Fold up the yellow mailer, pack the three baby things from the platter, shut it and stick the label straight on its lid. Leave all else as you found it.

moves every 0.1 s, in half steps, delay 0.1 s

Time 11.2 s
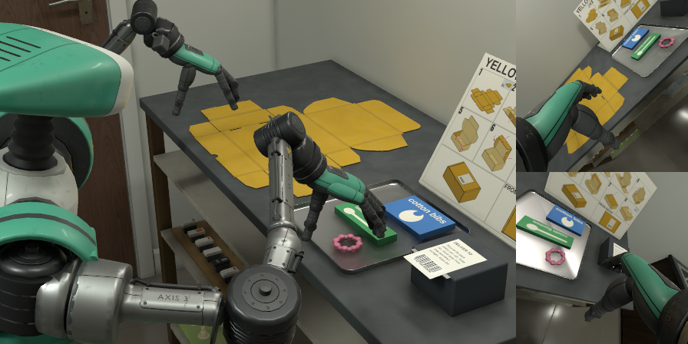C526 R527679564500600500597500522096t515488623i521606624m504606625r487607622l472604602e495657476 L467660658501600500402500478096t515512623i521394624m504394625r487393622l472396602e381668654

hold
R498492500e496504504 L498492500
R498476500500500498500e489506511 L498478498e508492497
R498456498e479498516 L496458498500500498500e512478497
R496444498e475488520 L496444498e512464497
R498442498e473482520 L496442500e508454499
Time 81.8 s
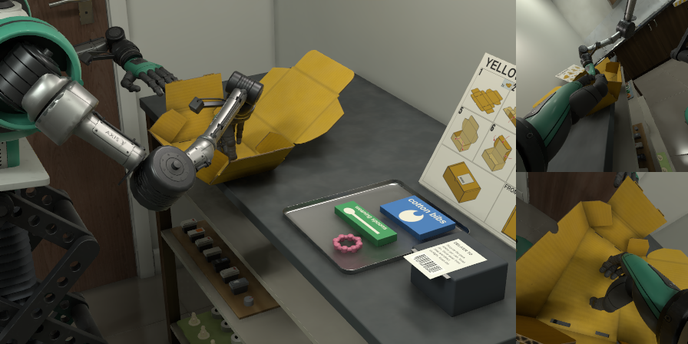C526 R473704691501600500463501593054t515512625i521583625m504580625r487582622l472585609e451669595 L428694739529587459449550570036t554410571i526362603m505356612r483360603l463378588e327672750

L527496456m499497496
L511488485t501500501m498495494
L493474519502500500500t500500501m498494493e491484515
L480446534508500503500m498493492
L478422526513500509500m499494493
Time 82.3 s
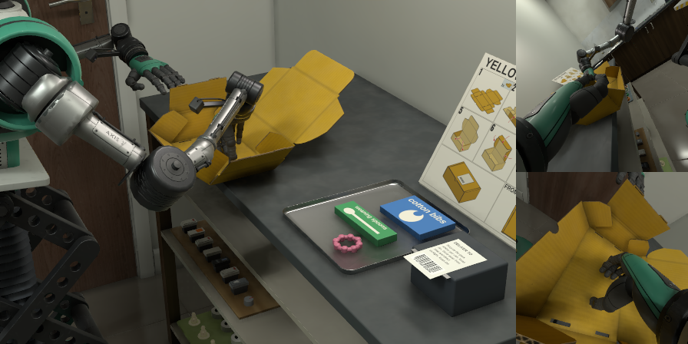C526 R473704691501600500463501593054t515513625i521583625m504580625r487582622l472585609e451669595 L430690736528587460451549572038t554410572i526362603m503353607r483360603l463378588e331673751

L481416515515500513500m501497498
L485430509515500511500m502502504
L492458507m502504505
L500484504502500504500m501504504
L504500502500500502500m500503502
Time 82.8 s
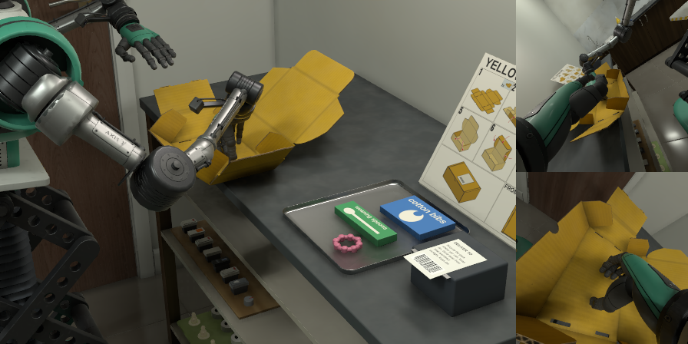C526 R473704691501600500463501593054t515513625i521583625m504580625r487582622l472585609e451669595 L426673739522593469448538576038t554410572i526362603m504351606r483360603l463378588e329663758

hold
Lt506505504i498515512m499522514r502521514l503511510
L522502496504502502500t512522521i495553523m499558519r504557519l509536521
L542502493508504505500t502543538i496548519l508533518
L561500487513504509500t472558544i498531507m500532504r502525503
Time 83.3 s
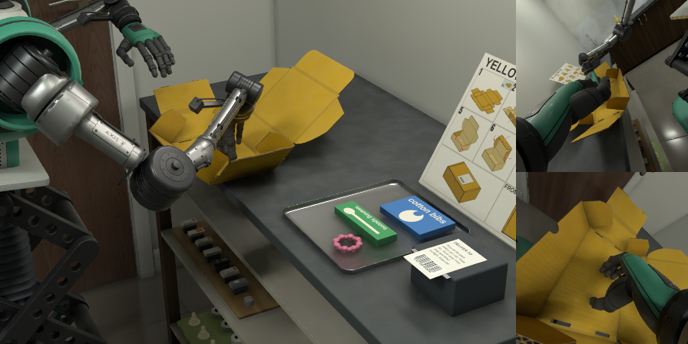C526 R473704691501600500463501593054t515512625i521583625m504580625r487582622l472585609e451669595 L428673738520594471448535578012t564424586i522397623m503395626r486401622l470403605e330663759

L569500485515506509500t452548531i499513501m501515499r501509499l502508502
L573500483517506509500t462534513m501509498
L573502483517506509500t480518502
L575502482517506509500t493509500l500501500
L575502482517506507500t496503500
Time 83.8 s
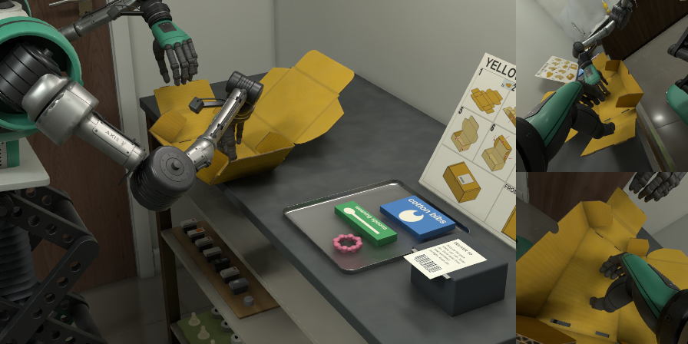C526 R473704691501600500463501593054t515512625i521583625m504580625r487582622l472585609e451669595 L445674735510598483450520584052t518486624i521419625m504419625r488419621l472417609e352661762

L573500483517506507500
L571502483517506509500
L569504483515506509500
L565510485515504507500
L552522492510502503500
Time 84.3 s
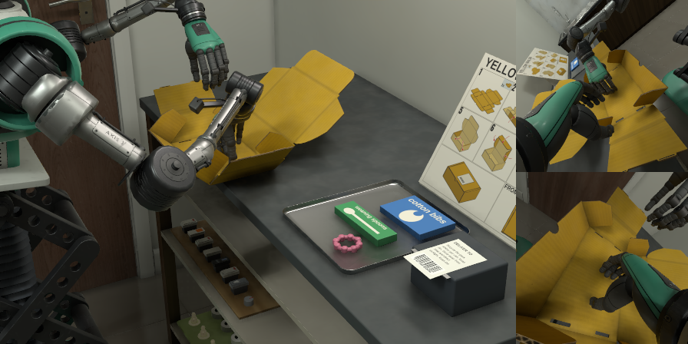C526 R473704691501600500463501593054t515512625i521583625m504580625r487582622l472585609e451669595 L462675731501600496454504589053t515487624i521419626m504419625r488419621l472417609e375658758

L536534499506502502500
L522540502
L514536505
L508524503
hold
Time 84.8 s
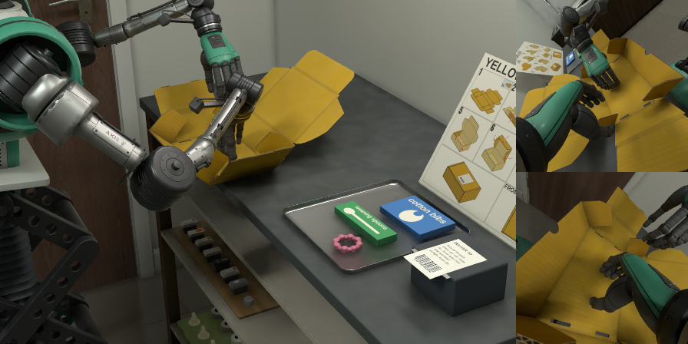C526 R473704691501600500463501593054t515513625i521583625m504580625r487582622l472585609e451669595 L468683731500600500455500589053t515487624i521419626m504419625r488419621l472417609e382657754

hold
hold
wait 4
R502526494496500500500 L504522500t500495500i500505500m500505500r500505500l500506500
L504544500
R502526494498500500500 L504556500t500495500i500505500m500505500r500505500l500506500
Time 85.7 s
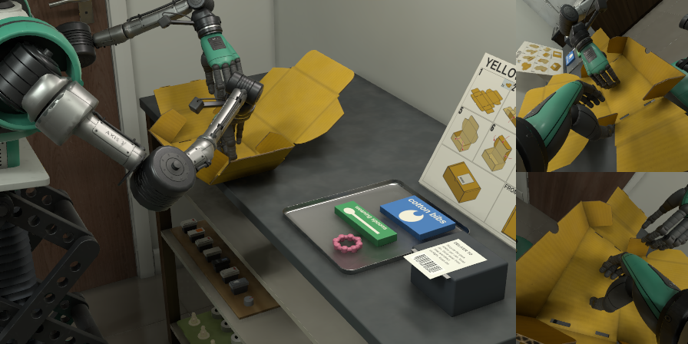C526 R473704691501600500463501593054t515513625i521583625m504580625r487582622l472585609e451669595 L469684731500600500455500589051t515486624i521420626m504420625r488420621l472419609e382658754

L504548500t500496500i500505500m500505500r500505500l500506500
L502530500t500496500i500505500m500505500r500505500l500506500
L502512500t500496500i500506500m500505500r500505500l500506500
Lt500496500i500506500m499505500r500505500l500505500
Lt500496500i500506500m499505500r500505500l500505500
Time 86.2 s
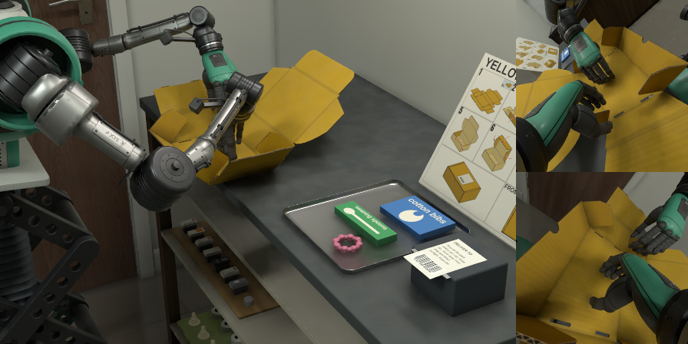C526 R473704691501600500463500593054t515513625i521584625m504580625r487582622l472585609e451669595 L468693731500600500455500589035t515479624i521429626m505429625r488429621l472429609e380661753

Lt500496500i500506500m500505500r500505500l500505500
Lt500495500i500506500m500505500r500505500l500505500
Lt500495500i500506500m500505500r500505500l500505500
Lt500495500i500506500m500505500r500505500l501505500
Lt500495500i500506500m500505500r500505500l501505500
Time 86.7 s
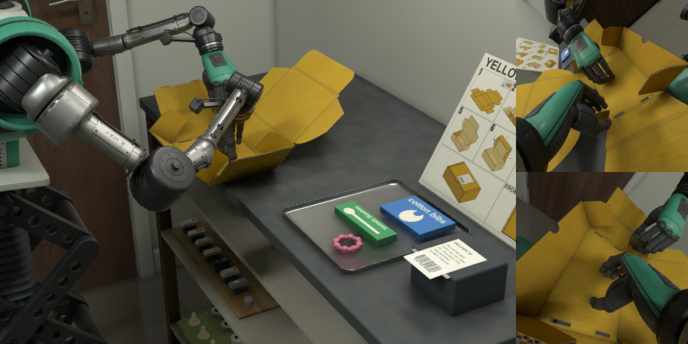C526 R473704691501600500463500593054t515513625i521584625m504580625r487582622l472585609e451669595 L468693730500600500455500589019t515472625i521439626m504437625r488437621l472437609e380661753

Lt500495500i500506500m500505500r500505500l500505500
Lt500495500i500507500m500505500r500505500l500505500
Lt500495500m500505500r500505500l500505500
Lt500495500m500505500r500505500
L502502500m500505500r500504500
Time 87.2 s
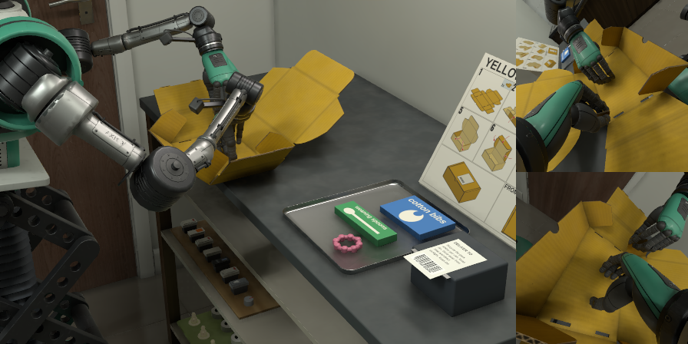C526 R473704691501600500463500593054t515513625i521584625m504580625r487582622l472585609e451669595 L468693730500600500455500589003t515465625i521448626m504445625r488445622l472446609e380661753

L490508499502500494500t501490497i500508497m500501499r500507500l500504500
L478516496505498488500t502480491i499514494m501503497
L471522494507498485500t503472487i498517492m501505496r500504498
L475524492507500487500r501506497l501502499
L477528490507500487500m500504498
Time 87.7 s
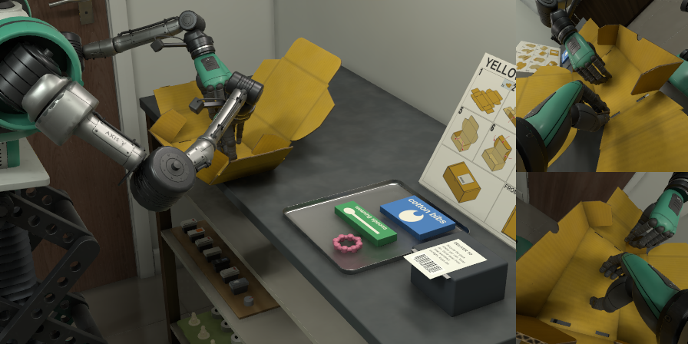C526 R473704691501600500463500593054t515513625i521584625m504580625r487582622l472585609e451669595 L465695730508600504455500589000t515463624i522451625m504449624r487449623l472449610e373664755

L479532490505500488500t504472487r501505498
L481534493505498490500m500503499l500501500
L486534497503498492500t505472487r501505497
L492532499504498494500
L494530500502500496500
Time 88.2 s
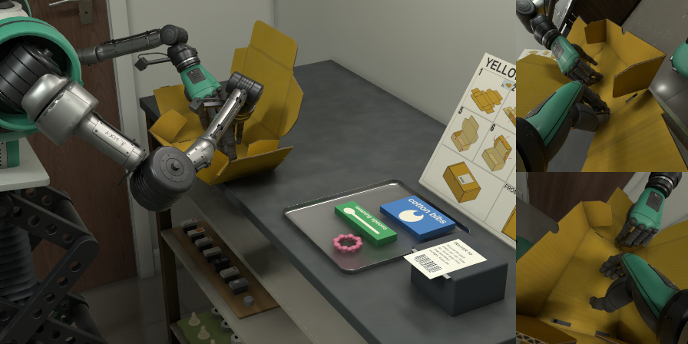C526 R473704691501600500463500593054t515513625i521584625m504580625r487582622l472585609e451669595 L461701727520598510455500589000t514462624i522451625m504449623r487449622l473449609e363668756

L498528502
L500526504
L500524504
Lt507473488i497517492m500503499r501504498l499502499
hold
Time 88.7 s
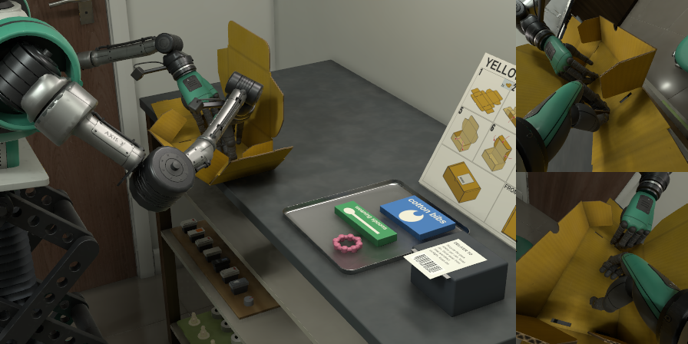C526 R473704691501600500463500593054t515513625i521584625m504581625r487582622l472585609e451669595 L460704727524597511456500590000t514462624i522450625m504449624r487450621l473449609e360669755

L502518506
hold
R502514496
R502486496
R492452497t500499500
